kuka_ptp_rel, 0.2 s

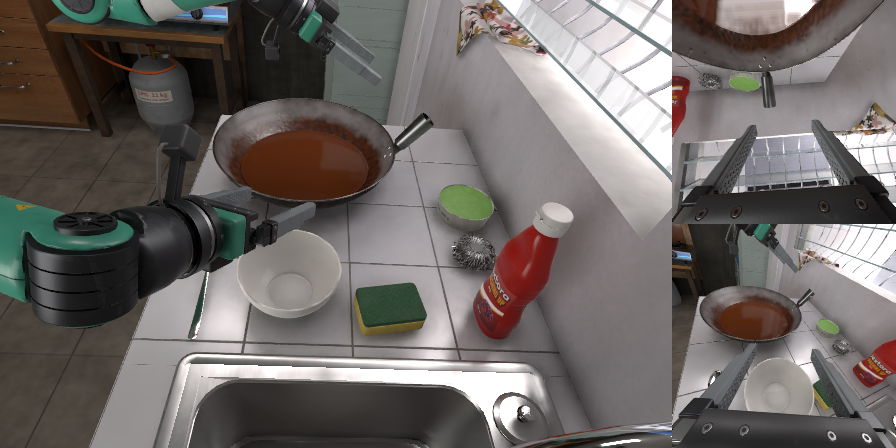R joints 22 5 88 -116 84 -92, 383 -119 186, 45 78 -44, 89 -44 13, 80. L joints 0 12 94 0 -49 0, 535 200 228, 84 0 -54, 0 100 0, 80. Torso joints 559. Base. Camera 416 -484 513, 9 71 -70, 100 -5 7

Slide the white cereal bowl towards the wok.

R: PTP_REL {A1 1.31, A2 -0.13, A3 -0.66, A4 -5.19, A5 8.36, A6 -4.65}
